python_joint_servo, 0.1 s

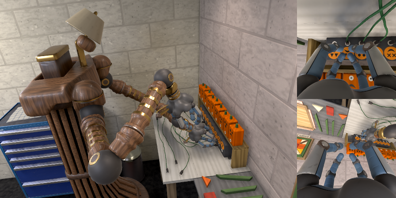R joints 79 91 -59 130 95 -92 -7, 571 -353 411, 42 11 -90, 44 84 31, 35, tips 0 -28 179, 27 0 178, 0 27 178, -27 0 178. L joints 18 51 -84 102 3 -84 25, 775 -98 73, 79 -6 -61, -38 73 -56, 18, tips 0 22 176, 24 -3 177, 2 -15 173, -15 2 173. Torso joints 310. Base. Camera 364 -1204 986, 2 90 -44, 99 -7 -10
right.servo_j([1.374, 1.593, -1.036, 2.269, 1.654, -1.602, -0.122])
right.gripper.move(0.035)
right.move_thumb(0.000, -0.028, 0.179)
right.move_index(0.027, 0.000, 0.178)
right.move_middle(0.000, 0.027, 0.178)
right.move_ring(-0.027, 0.000, 0.178)
left.servo_j([0.322, 0.888, -1.466, 1.775, 0.048, -1.465, 0.441])
left.gripper.move(0.018)
left.move_thumb(0.000, 0.022, 0.176)
left.move_index(0.024, -0.003, 0.177)
left.move_middle(0.002, -0.015, 0.173)
left.move_ring(-0.015, 0.002, 0.173)
torso.move(0.310)
base.move(0.000, 0.000, 0.000)

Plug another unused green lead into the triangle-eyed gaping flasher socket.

right.servo_j([1.373, 1.594, -1.037, 2.269, 1.653, -1.603, -0.121])
right.gripper.move(0.036)
right.move_thumb(0.000, -0.027, 0.179)
right.move_index(0.027, 0.000, 0.179)
right.move_middle(0.000, 0.027, 0.179)
right.move_ring(-0.027, 0.000, 0.179)
left.servo_j([0.398, 0.894, -1.500, 1.864, 0.104, -1.402, 0.347])
left.gripper.move(0.031)
left.move_thumb(0.000, 0.026, 0.178)
left.move_index(0.026, -0.001, 0.179)
left.move_middle(0.000, -0.025, 0.178)
left.move_ring(-0.024, 0.001, 0.178)
